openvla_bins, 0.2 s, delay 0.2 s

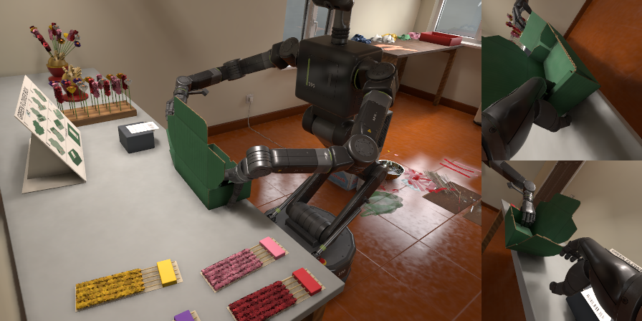R -249 -146 1390, -5 99 -11, 2 -11 -99, 62, tips 15 9 124, 21 85 125, 4 86 125, -12 86 122, -27 88 109. L -50 126 1103, -29 88 37, 54 47 -70, 36, tips 15 -21 125, 21 -72 125, 4 -73 125, -12 -73 122, -28 -75 109. Base. Camera 1439, 6 -87 -50

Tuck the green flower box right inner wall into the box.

135 142 122 128 128 128 163 128 128 128 128 128 128 128 128 128 128 128 128 128 128 128 128 128 128 128 128 128 110 128 128 128 128 128 128 128 128 128 128 128 128 128 128 128 128 128 128
